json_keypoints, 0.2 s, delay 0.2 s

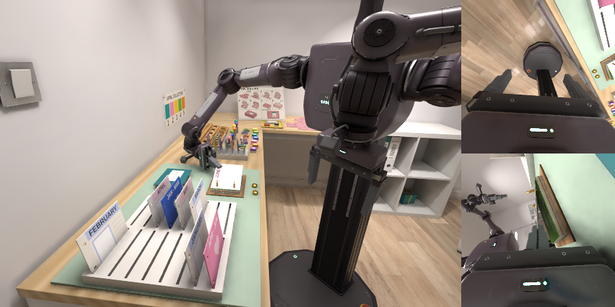R 316 -366 60, -1 99 -17, -17 -17 -97, 1. L 397 161 222, -15 -10 -98, -1 -99 10, 110. Base. Camera 839 348 465, -59 -72 -36, -78 63 3
{"right": {"points": [317.1, -484.6, 80.2, 317.6, -364.5, 70.4, 314.0, -368.1, 49.7]}, "left": {"points": [415.7, 172.5, 339.8, 396.7, 96.2, 228.3, 398.2, 225.5, 215.3]}, "base": [0.0, 0.0, 0.000]}

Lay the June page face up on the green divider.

{"right": {"points": [317.0, -484.7, 80.6, 320.2, -362.0, 86.1, 311.3, -370.9, 34.7]}, "left": {"points": [415.4, 172.8, 339.9, 396.5, 96.3, 228.5, 398.0, 225.6, 215.3]}, "base": [0.1, 0.1, 0.000]}
